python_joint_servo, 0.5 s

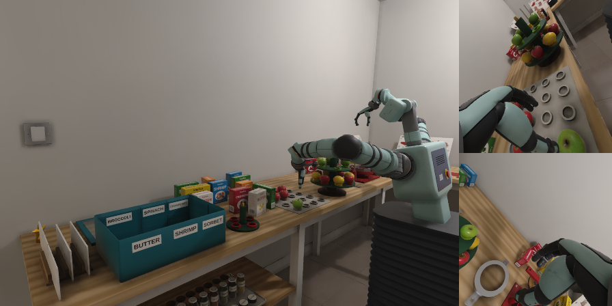R joints 126 94 -60 105 143 -123 86, 454 -298 413, 0 0 -100, 100 0 0, 51, tips 12 7 104, 18 71 105, 4 71 105. L joints 91 109 -83 114 147 -58 -33, 455 342 130, 0 -1 -100, -51 86 -1, 63, tips 13 -1 104, 18 -77 106, 4 -77 105. Torso joints 156. Base. Camera -306 1463 479, 75 -64 -15, -65 -76 1
right.servo_j([2.206, 1.632, -1.050, 1.838, 2.489, -2.155, 1.505])
right.gripper.move(0.051)
right.move_thumb(0.012, 0.007, 0.104)
right.move_index(0.018, 0.071, 0.105)
right.move_middle(0.004, 0.071, 0.105)
left.servo_j([1.589, 1.909, -1.444, 1.994, 2.561, -1.008, -0.572])
left.gripper.move(0.063)
left.move_thumb(0.013, -0.001, 0.104)
left.move_index(0.018, -0.077, 0.106)
left.move_middle(0.004, -0.077, 0.105)
torso.move(0.156)
base.move(0.000, 0.000, 0.000)

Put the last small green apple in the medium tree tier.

right.servo_j([2.206, 1.633, -1.050, 1.838, 2.489, -2.156, 1.506])
right.gripper.move(0.052)
right.move_thumb(0.012, 0.006, 0.104)
right.move_middle(0.003, 0.071, 0.105)
left.servo_j([1.497, 1.900, -1.498, 1.972, 2.556, -0.908, -0.737])
left.gripper.move(0.064)
